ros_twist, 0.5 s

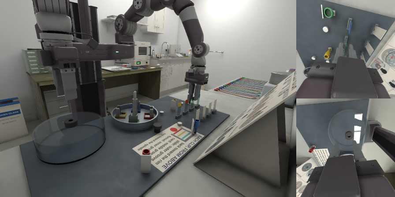R 385 -271 1002, 0 -1 -100, -99 -10 0, 43. L 512 254 903, 0 -1 -100, 100 -1 0, 18. Base. Camera 815 -388 1129, -65 68 -34, 71 70 3

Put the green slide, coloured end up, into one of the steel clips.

right_twist: {linear: {x: 0.000, y: 0.000, z: 0.000}, angular: {x: 0.00, y: 0.00, z: 0.00}}
right_gripper: {position: 0.043}
left_twist: {linear: {x: 0.001, y: 0.001, z: -0.005}, angular: {x: 0.00, y: 0.00, z: 0.00}}
left_gripper: {position: 0.000}
cmd_vel: {linear: {x: 0.000, y: 0.000}, angular: {z: 0.000}}
